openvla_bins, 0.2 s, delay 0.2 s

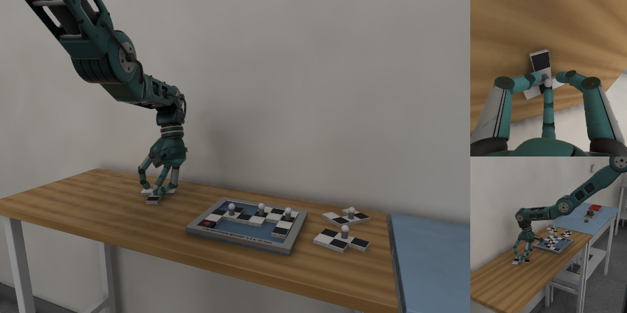R -221 82 876, -41 83 37, -70 -55 45, 29, tips 0 -23 152, 20 12 152, -19 11 152. Camera 328, 1 -97 -24

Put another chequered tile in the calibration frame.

128 128 128 128 128 128 34 128 130 128 126 127 128 130 127 128
